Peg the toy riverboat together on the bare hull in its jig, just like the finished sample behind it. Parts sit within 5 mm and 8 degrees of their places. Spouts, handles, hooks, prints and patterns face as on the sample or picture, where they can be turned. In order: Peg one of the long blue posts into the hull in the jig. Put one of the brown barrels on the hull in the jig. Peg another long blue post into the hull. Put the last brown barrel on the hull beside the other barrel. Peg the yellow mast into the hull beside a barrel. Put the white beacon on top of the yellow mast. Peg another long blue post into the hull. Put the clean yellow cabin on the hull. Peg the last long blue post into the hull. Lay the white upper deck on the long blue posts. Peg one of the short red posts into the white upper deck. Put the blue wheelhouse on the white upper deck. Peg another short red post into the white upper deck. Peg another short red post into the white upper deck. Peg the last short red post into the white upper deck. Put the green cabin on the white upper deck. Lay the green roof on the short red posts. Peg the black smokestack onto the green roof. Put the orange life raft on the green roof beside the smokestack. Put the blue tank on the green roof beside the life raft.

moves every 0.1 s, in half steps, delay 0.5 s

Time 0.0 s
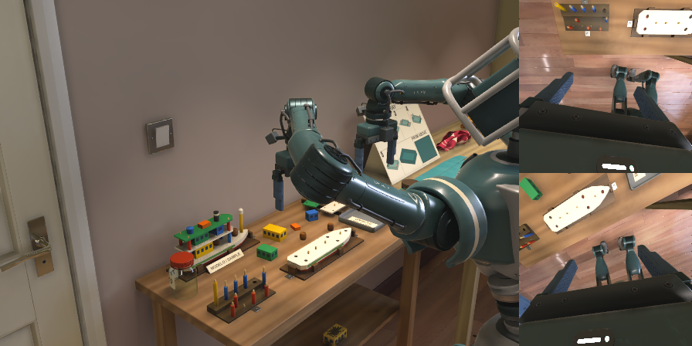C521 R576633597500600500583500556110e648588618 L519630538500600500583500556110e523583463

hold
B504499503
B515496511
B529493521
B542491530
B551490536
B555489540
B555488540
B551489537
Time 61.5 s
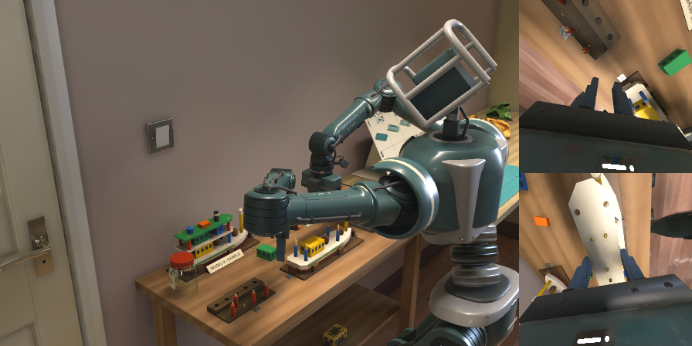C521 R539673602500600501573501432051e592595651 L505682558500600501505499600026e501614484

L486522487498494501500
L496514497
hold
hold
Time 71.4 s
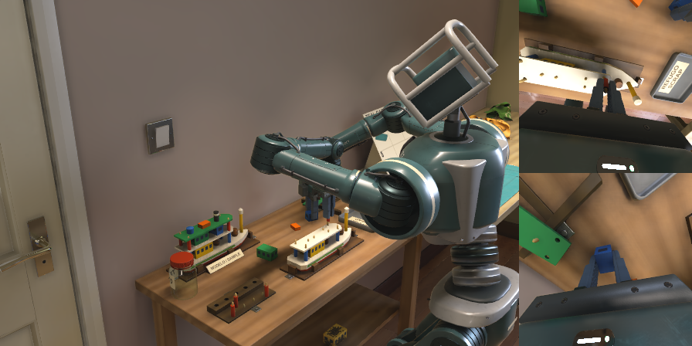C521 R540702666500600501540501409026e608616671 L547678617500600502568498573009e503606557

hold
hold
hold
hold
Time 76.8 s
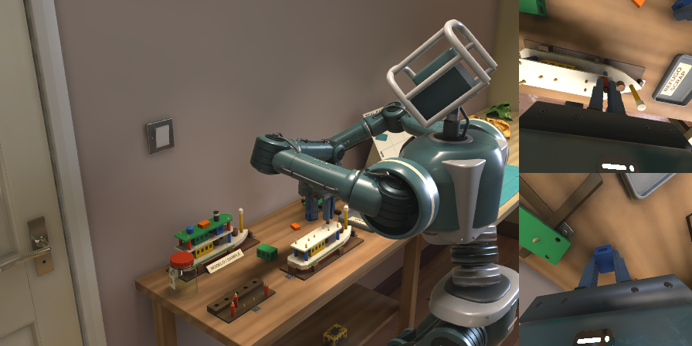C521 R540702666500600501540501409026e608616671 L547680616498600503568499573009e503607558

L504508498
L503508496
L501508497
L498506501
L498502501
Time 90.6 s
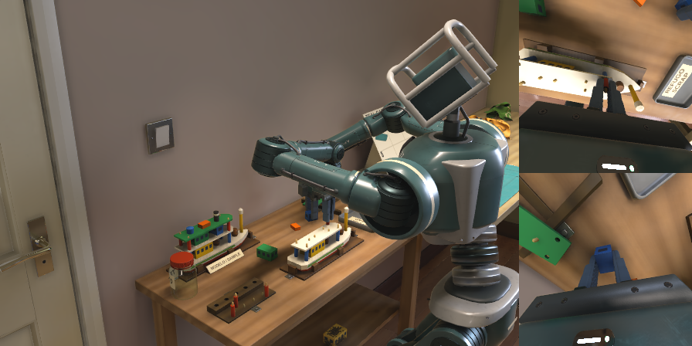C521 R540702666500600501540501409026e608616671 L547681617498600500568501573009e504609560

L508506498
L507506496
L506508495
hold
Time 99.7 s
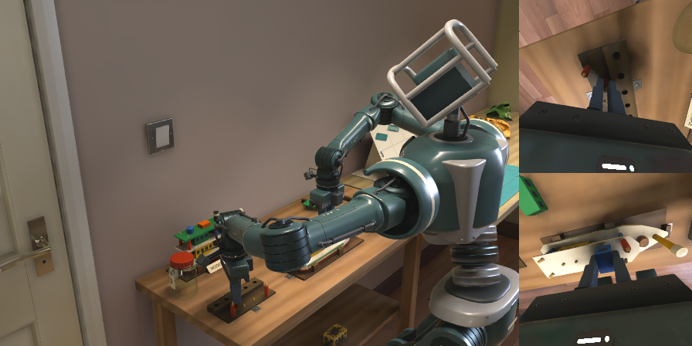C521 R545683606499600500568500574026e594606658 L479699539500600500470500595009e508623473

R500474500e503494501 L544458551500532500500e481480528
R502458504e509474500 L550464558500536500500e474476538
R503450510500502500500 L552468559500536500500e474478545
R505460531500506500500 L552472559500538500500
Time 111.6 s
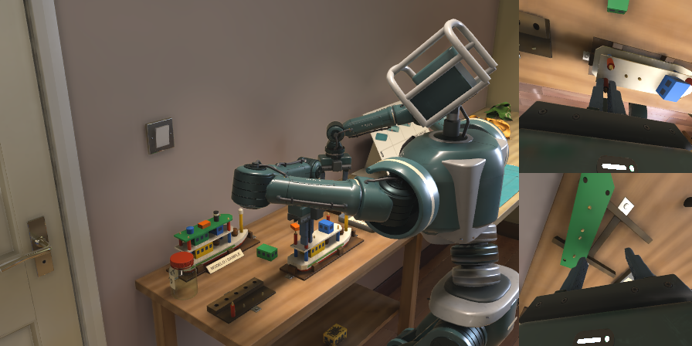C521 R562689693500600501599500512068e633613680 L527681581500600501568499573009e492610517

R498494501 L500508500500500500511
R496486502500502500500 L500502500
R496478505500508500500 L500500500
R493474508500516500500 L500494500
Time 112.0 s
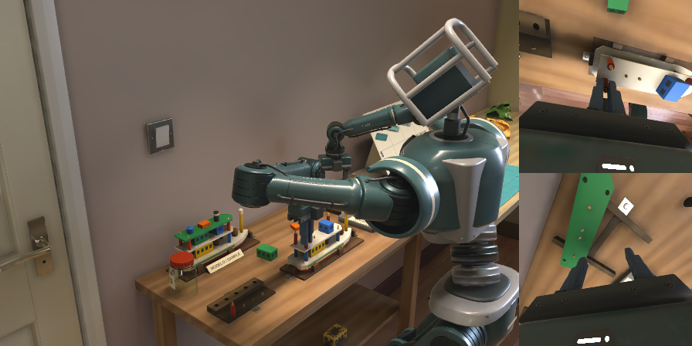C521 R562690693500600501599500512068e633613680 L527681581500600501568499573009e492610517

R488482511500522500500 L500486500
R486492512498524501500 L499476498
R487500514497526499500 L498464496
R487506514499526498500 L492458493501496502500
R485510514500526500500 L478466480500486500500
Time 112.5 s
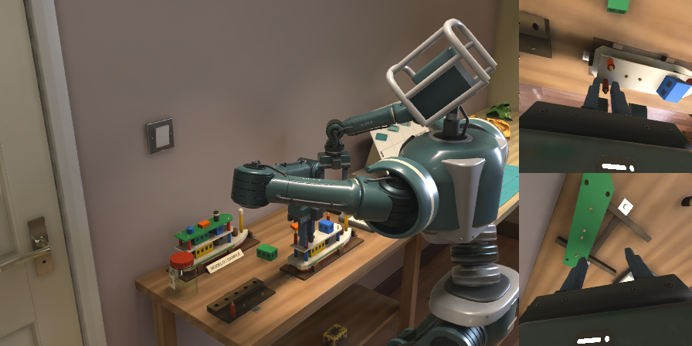C521 R561686694500600501600500508068e633612679 L527681581500600501568499573020e492610517

R485510514501526502500 L467480465500476500506
R485510514500526500500 L457494455500470500500
R486514512500526500500 L451500449500468500500e516512427
R486516512500526500500 L450506447500466500500e520514425
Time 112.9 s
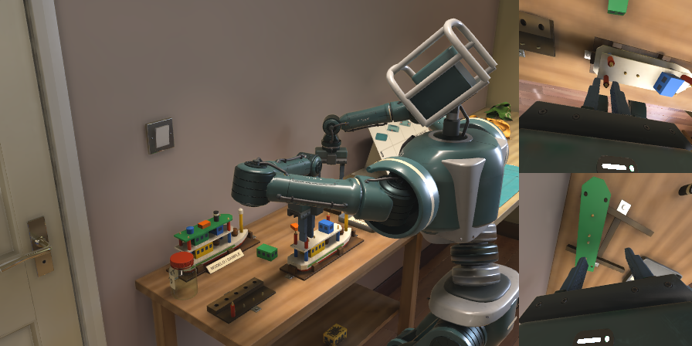C521 R558685697500600500599500489068e629612679 L527675581500600501568499574020e493607514

R487518514500526500500 L450510447500466500500
R487522514500524500500 L448512446498464501500
R489524510500520500500 L448514446498464501500
R494520505500512500500 L449516448500466500500
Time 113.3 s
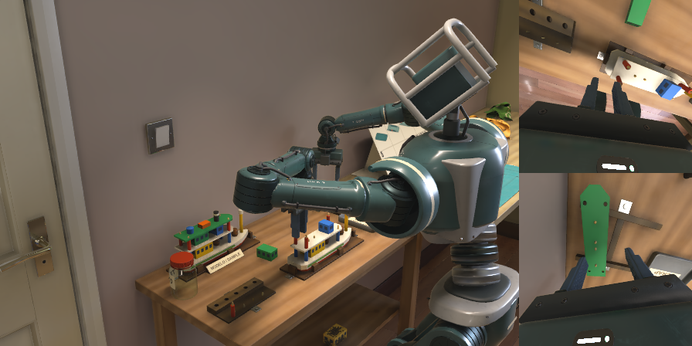C521 R555687700500600500595500469068e624615678 L519671573499600501552499585026e496609499

R497516504 L449518448500466500500
R498510501 L449518448500466500500
L449518448500466500500
L449518448498466501500
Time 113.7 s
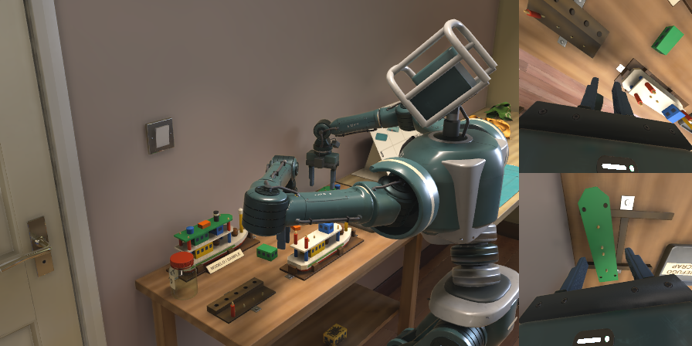C521 R552691703500600500587500451068e619618676 L508674561499600501528499596026e501614484

L449520448498466501500
L449524448500464500500
L449526448500466500500
L454530454500470500500
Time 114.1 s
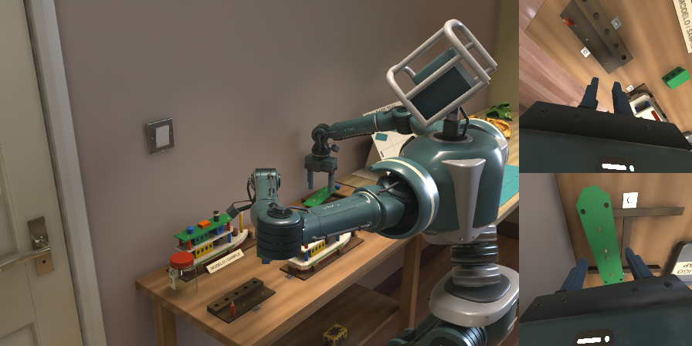C521 R551694703500600500586500448068e618620676 L496678549500600501501499600026e508620473

L459532460500474500500
L476530474500482500500
L489524488
L496514497
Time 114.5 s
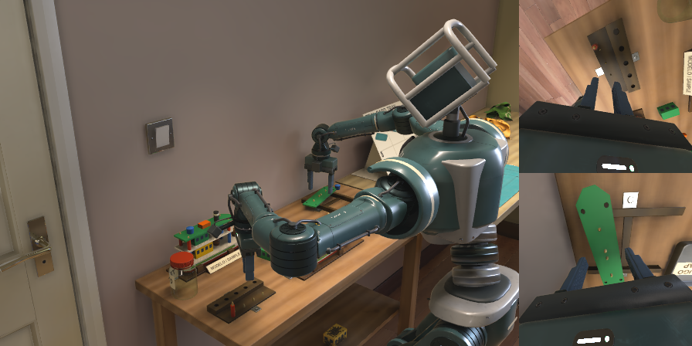C521 R551694703500600500586500448068e619620676 L485683536500600500475500597026e513623466

hold
L500500500
hold
hold
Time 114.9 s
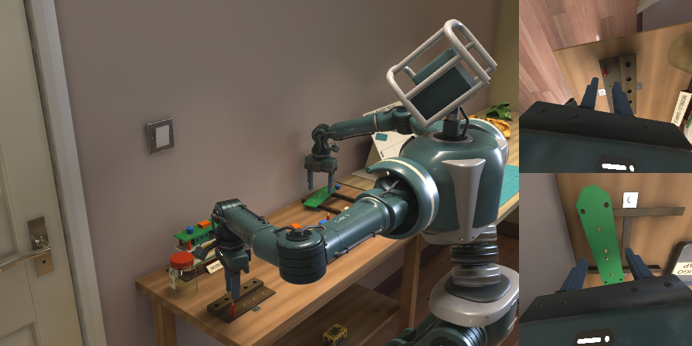C521 R551694703500600500586500448068e619620676 L478689529500600500459500591026e515624465

L500498500500498500500
hold
L500500500
L500502500
R500506500502500499500 L500508500
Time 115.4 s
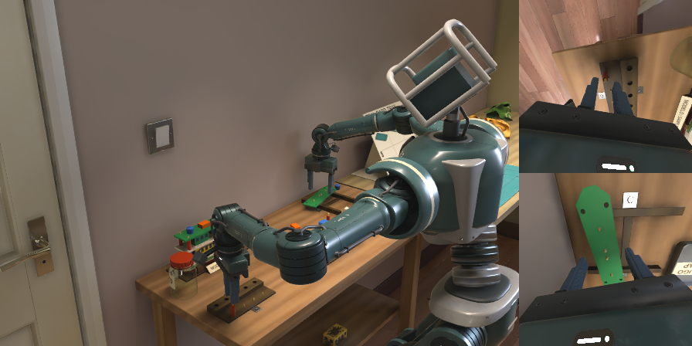C521 R551694703500600500586500448068e619620676 L477690529500600500459500591026e515624465

R502514499 L501518502
R502526499 L501530502499500498500
R501532502 L500538500
R498528501 L500534500
R500518500 L500524500
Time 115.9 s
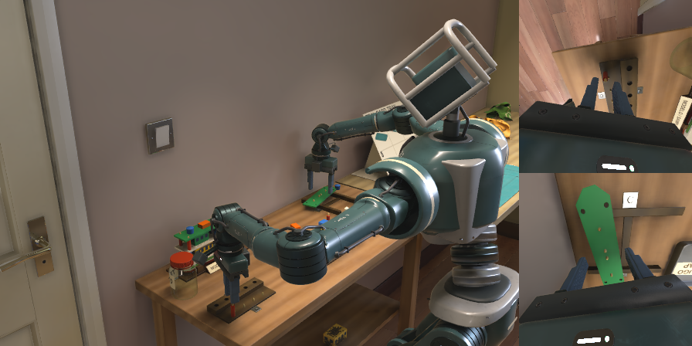C521 R551694703500600500586500448068e618620676 L477690529500600500458500591026e515624465

R500508500 L500510500
hold
R500500500
R500500500501502502460 L500500500500500500474
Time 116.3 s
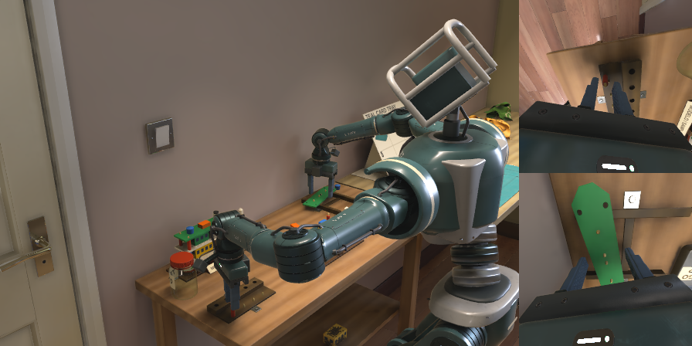C521 R551700703501600500586500448068e617623676 L477697529501600500458501591026e513624466

R500500500501502502460
R500500500500500500460
R500500500500500500460
R500500500500500500490
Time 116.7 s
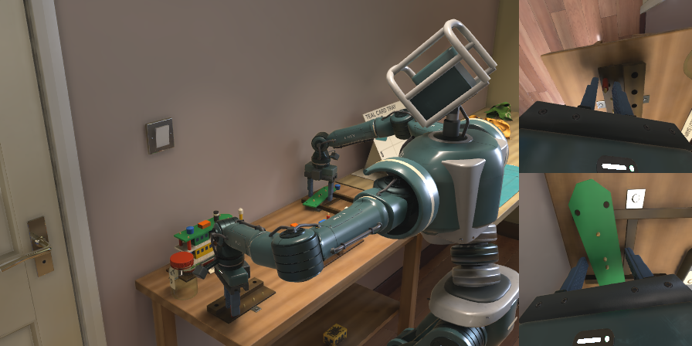C521 R551702703501600500586500449068e617624676 L477699529500600500458500591026e513624466

R500500500500500500490
R500500500500500500490
hold
hold
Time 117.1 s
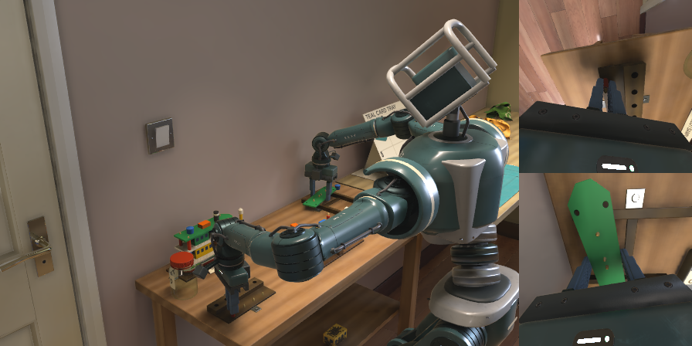C521 R551702703500600501585500448051e618623676 L477699529500600500458500591009e513624466

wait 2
R500492500 L500486500
R502482499 L501472502
R510474488 L510458511500502500500
R516470474500502500500 L523448522500504500500
R527470457500504500500 L539444541500506500500
R536472443499506498500e548460511 L554448558500508500500
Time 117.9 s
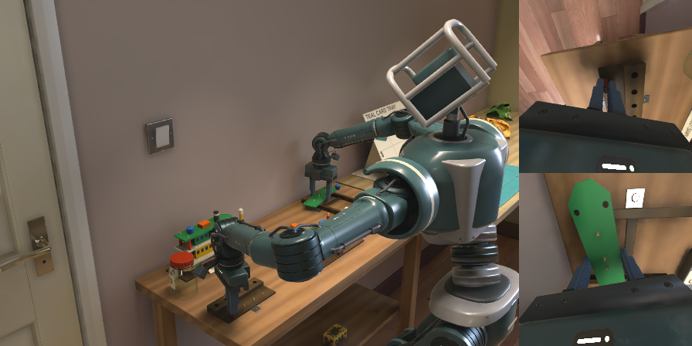C521 R551701703500600501585500448051e618623676 L477698529500600500458500591009e513624466

R541474436499508498500 L565452566500510500500
R544478433498508501500 L568458571500510500500
R547482429498508501500e530488507 L570464574500510500500e460468554
R547484429499508498500e544478502 L571466574499510498500e459458564
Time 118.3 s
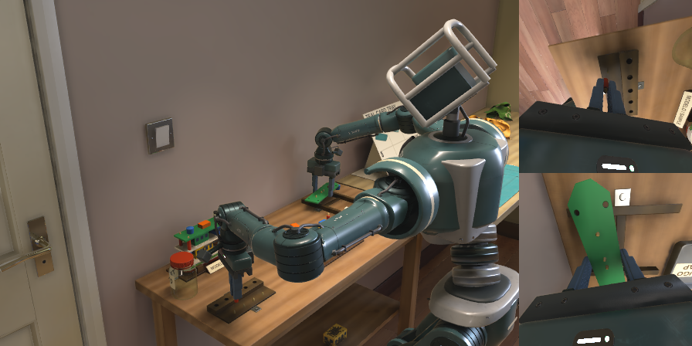C521 R555695698500600501584501446051e625617678 L482687534500600500461500592009e513623467

R547484429500508500500e543478501 L571468574499510498500
R547486429500508500500e540482500 L571472574502510499500
R547488429499508498500 L572472575502512499500
R547490429499508498500 L572474575500512500500
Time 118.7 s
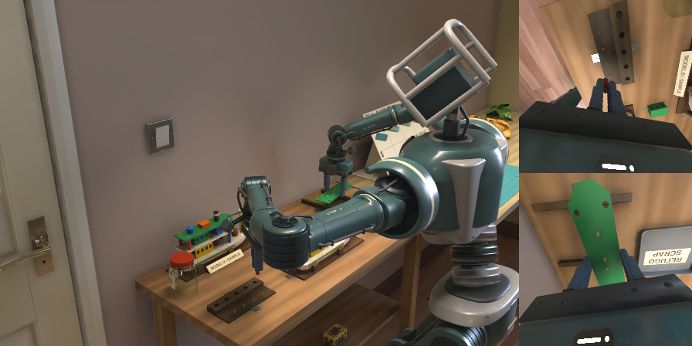C521 R565690683500600501581501441051e636611680 L497678550500600500468500595009e505619476

R546494432500506500500 L573476577500510500500
R543500435498506501500 L573478577502510499500e490460608
R534506447497506499500 L573480577501512497500e499460608
R523512461499504498500 L574484579502512499500
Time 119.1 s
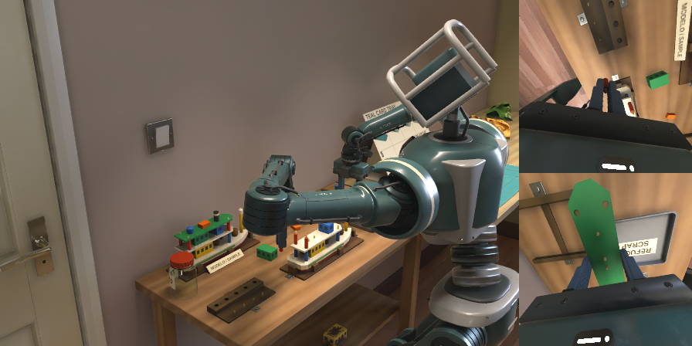C521 R575687667500600502577501437051e645607680 L513671567500600500476500597009e497610494

R513516478 L574490579502510499500
R505516493 L573494577502510499500
R502510499 L570504576502512499500
R500504500 L564518568500510500500
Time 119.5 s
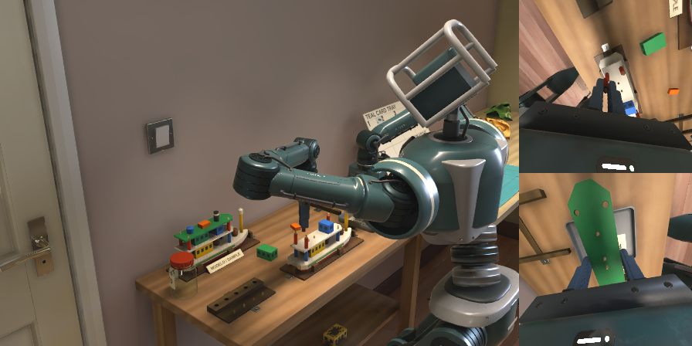C521 R584686653500600501574501433051e650606680 L529666584500600499484501599009e495601519

L549532551500506500500e527508574
L532542535502506499500e518514549
L516540519
L505530506
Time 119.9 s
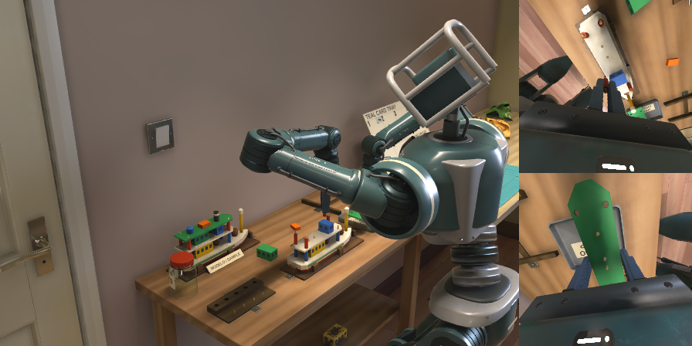C521 R586689651500600501574501432051e650607680 L546665602500600500493500600009e499597544

L500516500
hold
hold
R500500500500502500500
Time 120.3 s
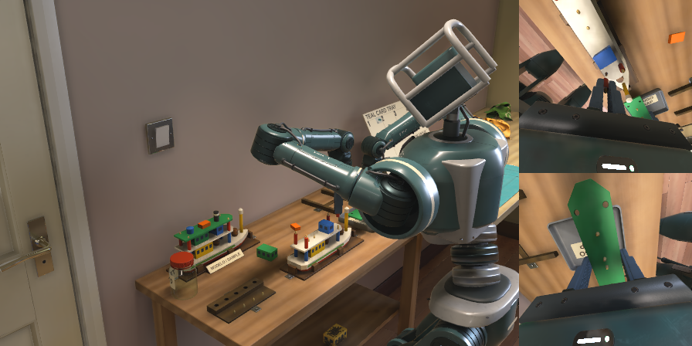C521 R586690651500600501574501432051e650607680 L554673610500600500497500600009e504600557

hold
hold
hold
L498508501
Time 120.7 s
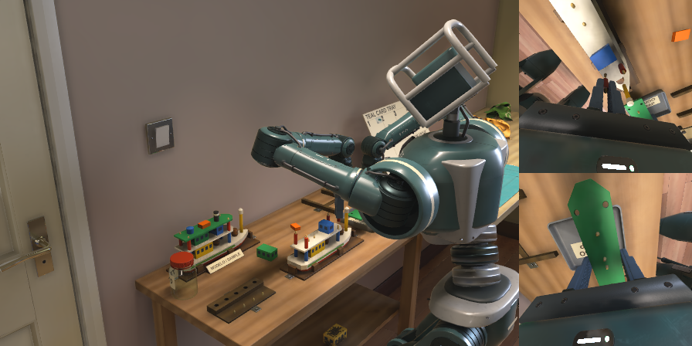C521 R586690651500600501574501432051e650607680 L554675610500600500497500600009e504602557

L498518501
L500520500500498500500
L500518500
L500518500
L500518500
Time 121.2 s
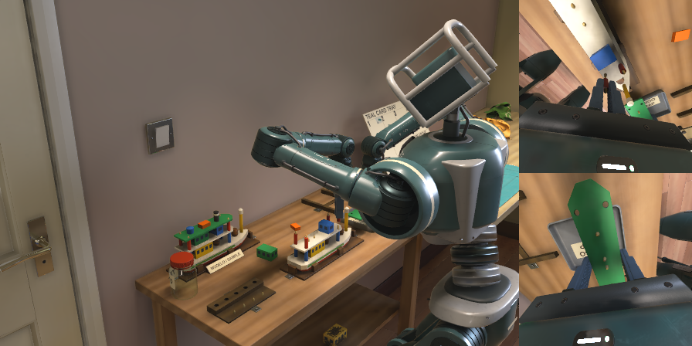C521 R586690651500600501573501432051e650607680 L554675610500600500497500600009e504602557

L500520500
L500522500
L500516500
hold
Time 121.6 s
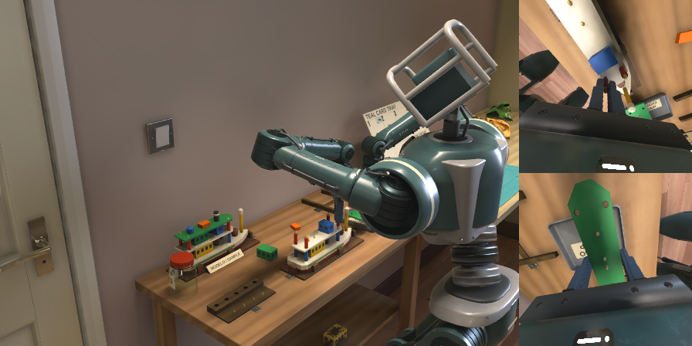C521 R586690650500600501573501432051e650607680 L554679610500600500496500600009e504604558

L500516500500500500500
hold
hold
L500508500500500500511
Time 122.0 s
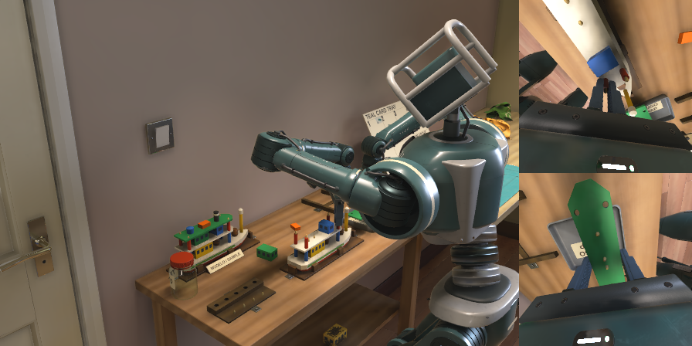C521 R586690650500600501573501432051e650607680 L554681610500600501496499600009e504605558

L500502500
hold
L500494500
L500486500
L498476501
L496464500500498500500
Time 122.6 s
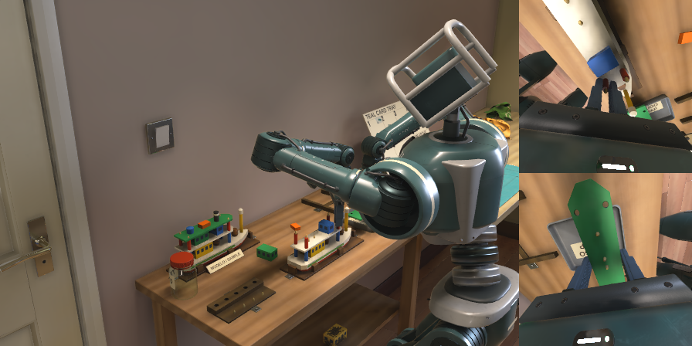C521 R586690651500600501573501432051e650607680 L554682610500600501496499600020e504605558

L493456499500496500500
L476468497500488500500e494478476
L457484495500478500540
L440498492500472500540
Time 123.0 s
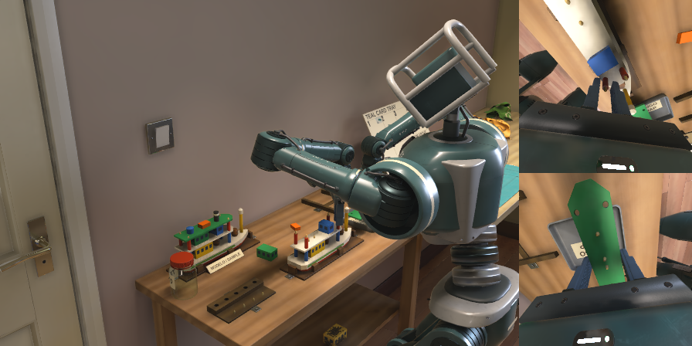C521 R586690651500600501573501432051e650607680 L553679610500600501496499600020e504604558

L431510493499468498540
L428520492499466498538
L427524493500466500500
L427526493501466502500
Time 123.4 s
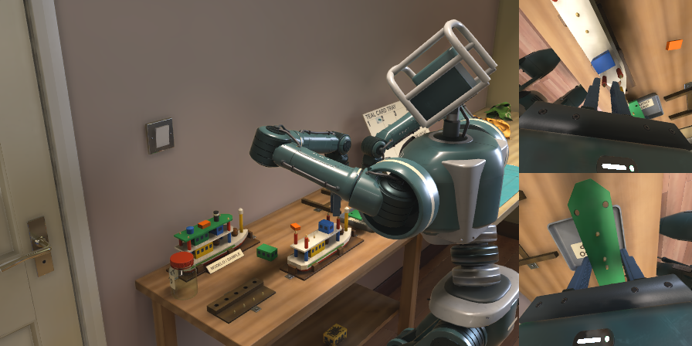C521 R586690651500600501573501432051e650607680 L548672610500600501486499599021e502600552

L427526493501464502500
L428528492500464500500e490510471
L427532493500466500500
L427534493500466500500
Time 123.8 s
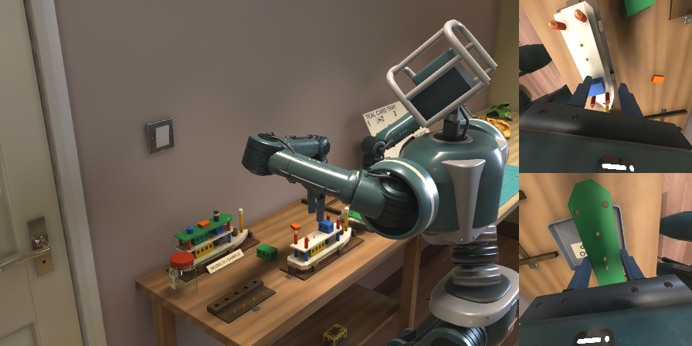C521 R586690651500600501573501432051e650607680 L532675608501600501462500592057e497603543

L431536493500466500500
L436540494500470500500
L445542494500474500500
L467538497500484500500
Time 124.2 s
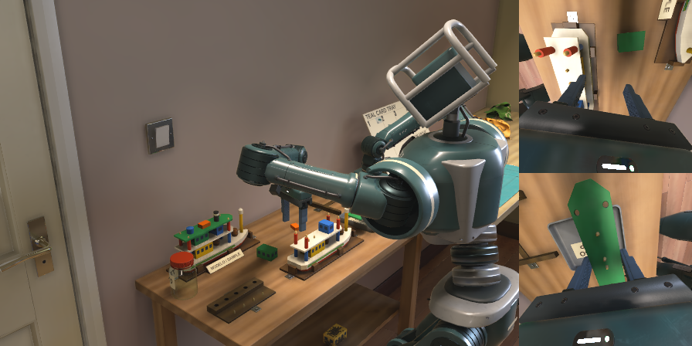C521 R586690651500600501573501432051e650607680 L516682606500600501438500579068e495606536

L486528498501494502500
L496514500501498502500
hold
hold
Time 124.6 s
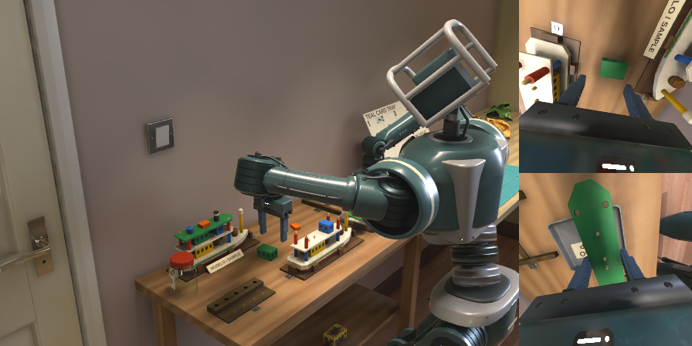C521 R586690651500600501573501432051e650607680 L502691604501600501422500562068e493612533

hold
hold
L500506500
L500514500498500501500
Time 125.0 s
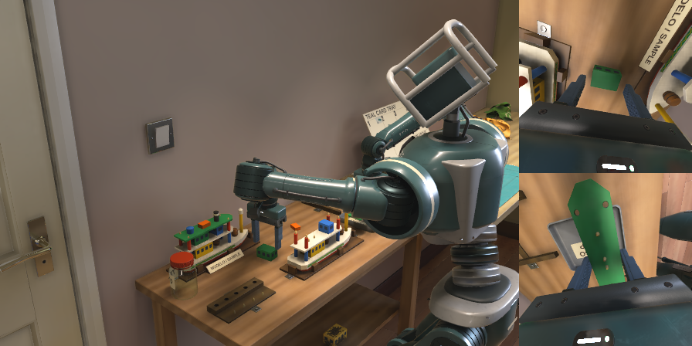C521 R586690651500600501573501432051e650607680 L500695604500600501420500559068e493614533

L500526500
L501534502
L500528500e501510511
L498518501e501502506
L498508501
hold
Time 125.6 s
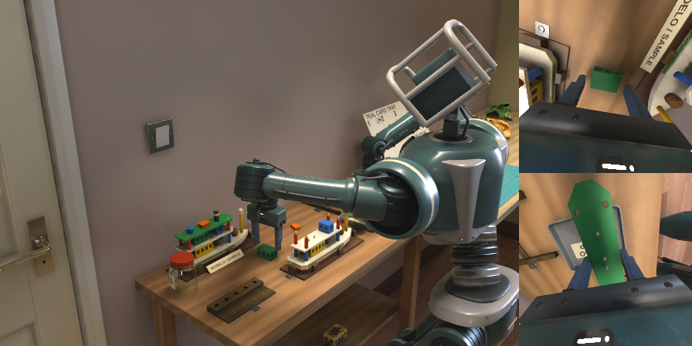C521 R586690651500600501573501432051e650607680 L500698604500600500420500559068e493616534

hold
L500500500500500500460
L500500500500500500460
L500500500500500500460
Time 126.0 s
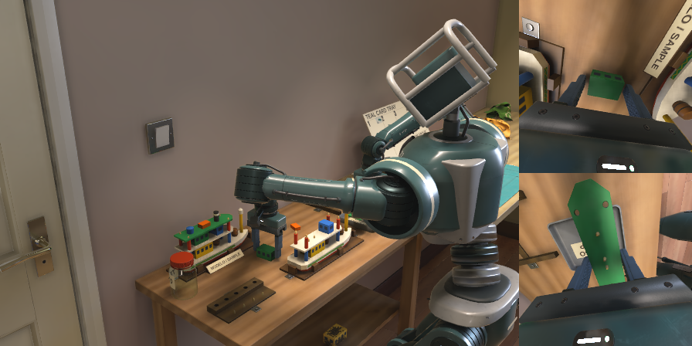C521 R586690651500600501573501432051e650607680 L500702604500600500420500560068e493617536

L502500499500500500460
L500500500500500500490
L500500500500500500490
L500500500500500500490
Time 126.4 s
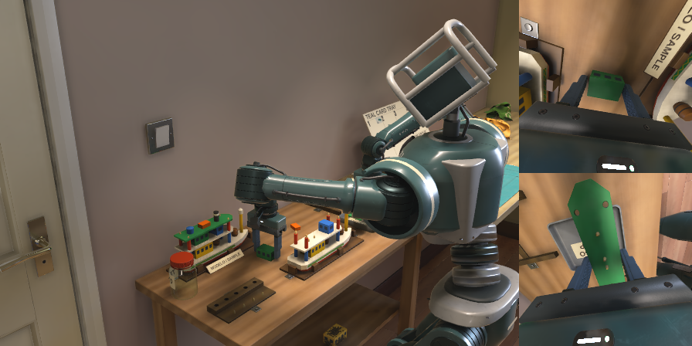C521 R586690651500600501573501432051e650607680 L499702604500600500420500560055e493617536

hold
hold
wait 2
L500488500
L502472499500502500500
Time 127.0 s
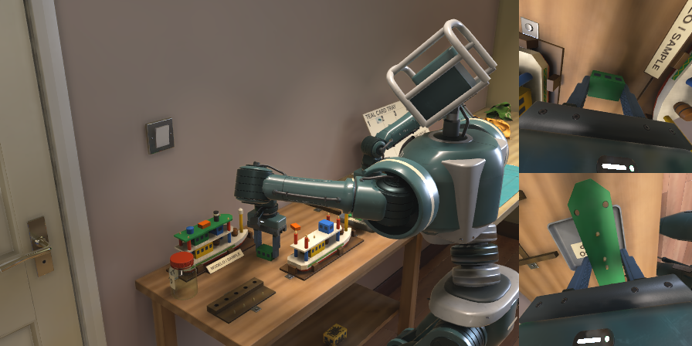C521 R586690651500600501573501432051e650607680 L500702604500600500420500560052e493617536

L506448499500510500500
L512432496500518500500
L520430494500526500500
L523440493499534498500e503468489
L523452493499536498500
L522462491498536501500
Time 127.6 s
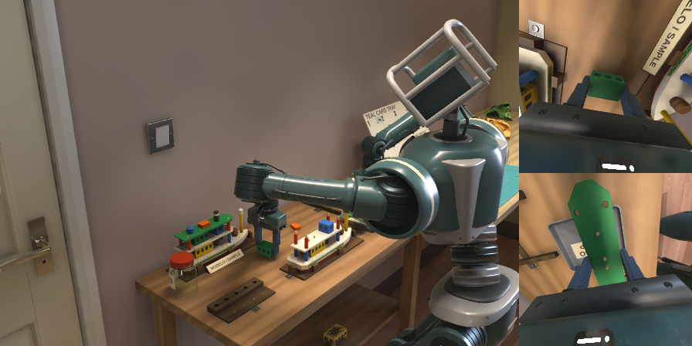C521 R586690651500600501573501432051e650607680 L500696604500600500422500562052e493614534

L524468490498536501500
L525470492500534500500
L523474493500534500500
L523476493500536500500
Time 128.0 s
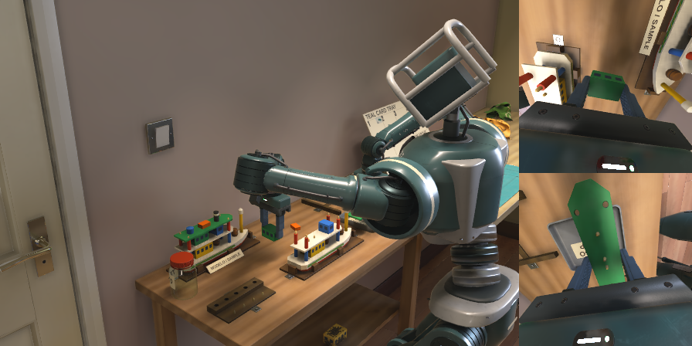C521 R586690651500600501573501432051e650607680 L505683603500600500438500579052e494608531

L523478493500536500500
L523480493500534500500
L525482492499534498500e504486498
L525482492499536498500
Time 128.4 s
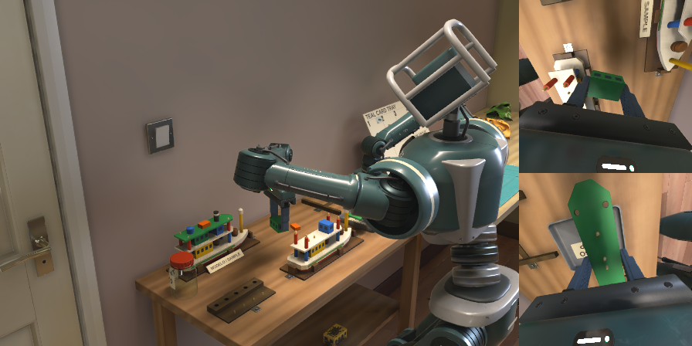C521 R586690651500600501573501432051e650607680 L510676601500600500462500592052e494605529

L523482493500536500500
L522484491500534500500
L522486491498536501500
L523488493498536501500
